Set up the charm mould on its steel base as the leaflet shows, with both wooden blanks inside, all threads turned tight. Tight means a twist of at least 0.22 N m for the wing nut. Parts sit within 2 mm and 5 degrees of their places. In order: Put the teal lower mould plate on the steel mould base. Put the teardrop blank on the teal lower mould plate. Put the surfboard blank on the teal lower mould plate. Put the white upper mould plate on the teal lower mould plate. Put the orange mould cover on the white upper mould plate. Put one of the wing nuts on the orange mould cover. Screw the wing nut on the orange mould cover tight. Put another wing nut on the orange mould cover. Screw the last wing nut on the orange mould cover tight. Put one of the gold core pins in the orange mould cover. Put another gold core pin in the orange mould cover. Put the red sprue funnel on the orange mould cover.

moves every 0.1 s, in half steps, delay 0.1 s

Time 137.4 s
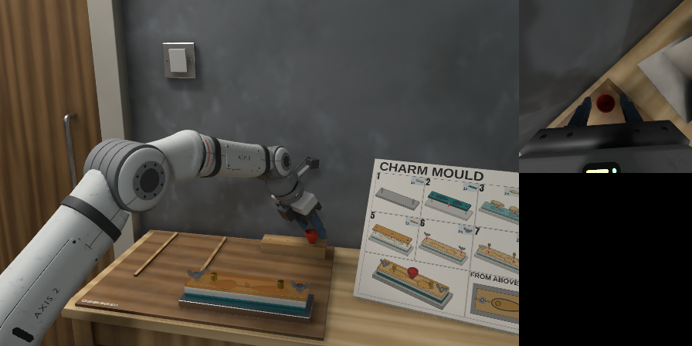C516 R537610488546582535561500421052e456547393

hold
hold
R498500499500500500476
hold
hold
hold
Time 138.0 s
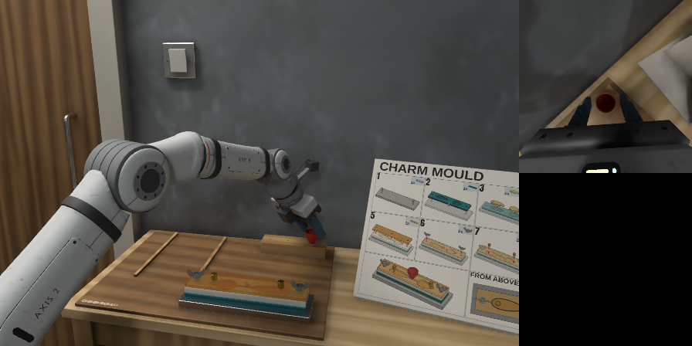C516 R537611488546582535561500421043e456547393

hold
hold
hold
R500498500500500500491
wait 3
R501500498
hold
hold
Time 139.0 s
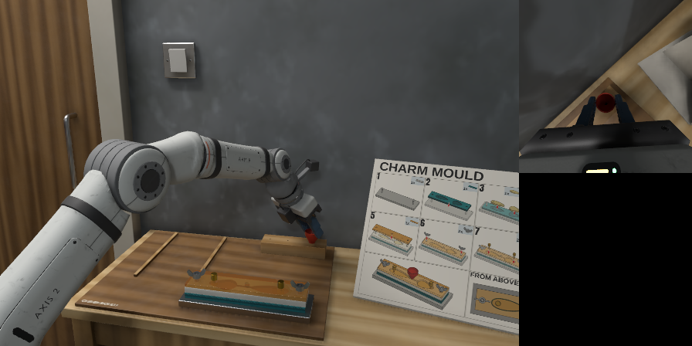C516 R537611488546582535561500421035e456547393

hold
R500480500
R499462497
R487452481500502500500
R474460457
R457466433500504500500
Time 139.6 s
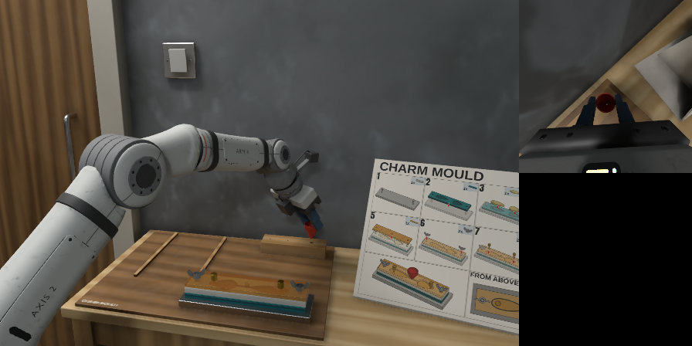C516 R535603484546582534560500420035e454541389

R447474414500506500500
R441482406500508500500
R439488405499508502500
R441492406497508501500
R442496404497508501500
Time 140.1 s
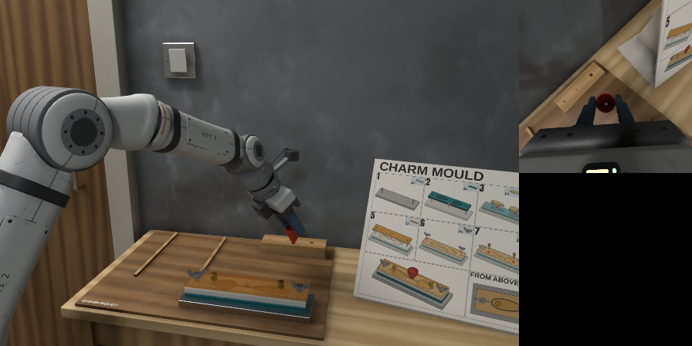C516 R521599462548582532555500417035e441523371

R442498404498508499500
R441500406500508500500
R446502416499506502500
R454506430499506502500
R469510449
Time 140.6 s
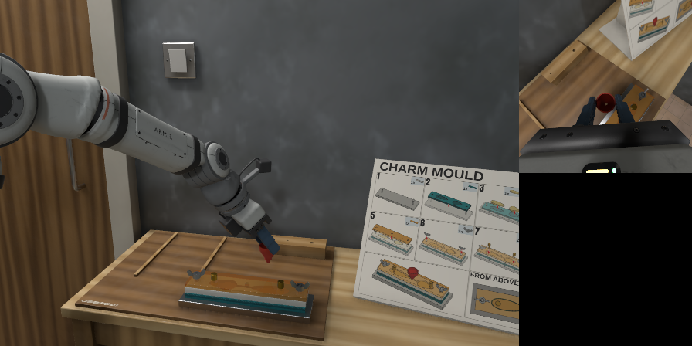C516 R507599440550582529550500414035e428514354

R479510468
R491506484
hold
hold
hold
hold
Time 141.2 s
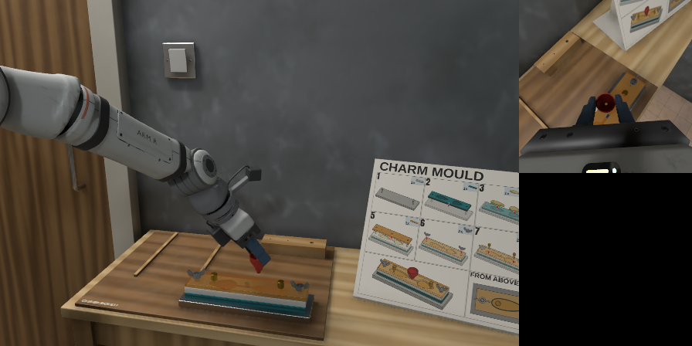C516 R505601436550582529550500413035e426513351

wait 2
R484502490498502499500
R470506481
R467508480
R477512488
R489510494
hold
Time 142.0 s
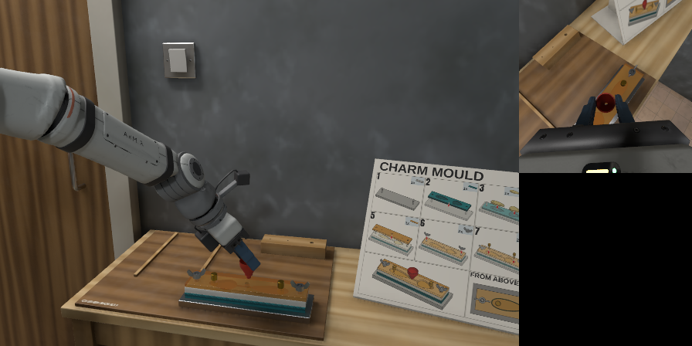C516 R499603432550582528549499413035e423512348

hold
R500500500
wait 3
R500504500
R500508500
R500512500
R500512500
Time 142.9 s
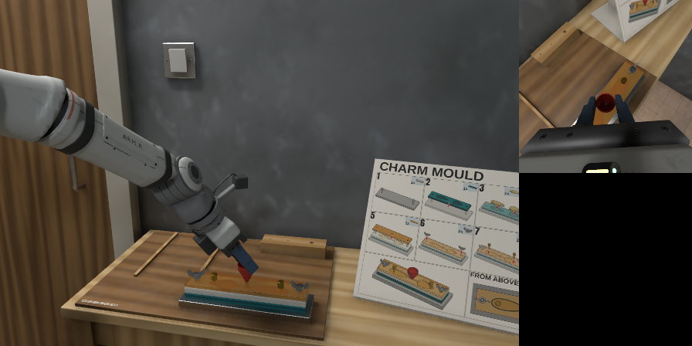C516 R499604432550582527549499413035e423512349

R500512500
R500512500
R498510499
hold
hold
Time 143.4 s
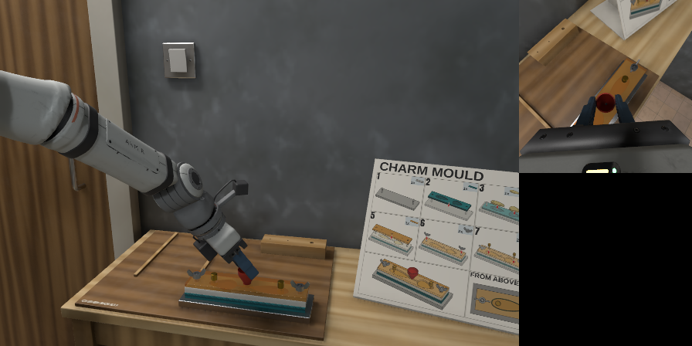C516 R499607432551582528549499413035e424512350

R500500500500500500500
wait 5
R500500500498500499511
hold
hold
hold
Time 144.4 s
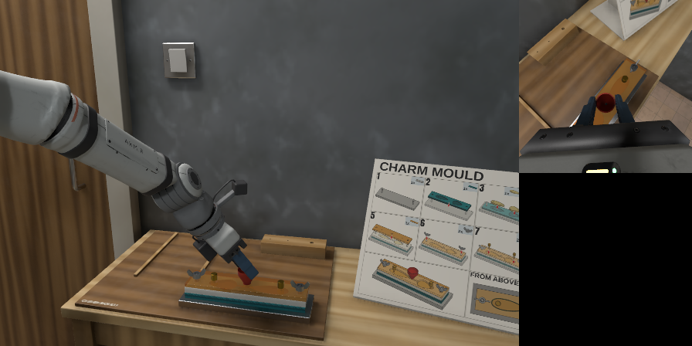C516 R499607432551582527549498413042e424512350

hold
hold
R500494500
R500476500
R496456494500500500524
R485434482
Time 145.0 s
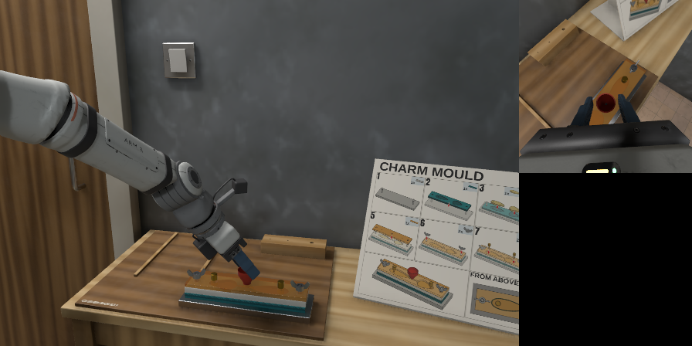C516 R499604432551582527549498413046e423512348

R471422467
R458420450
R450430441
R452440442
R457450452
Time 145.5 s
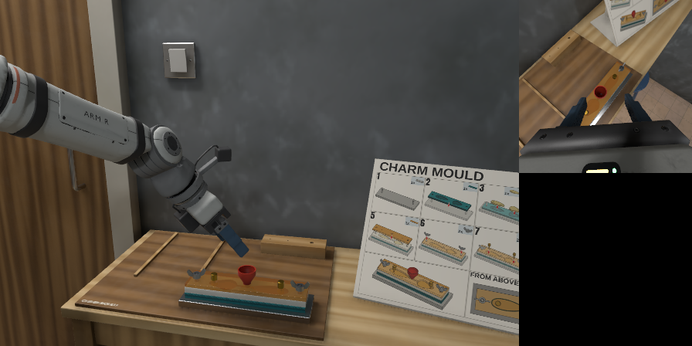C516 R490586422551582527549499413070e411509330

R470464464
R481476476
hold
hold
hold
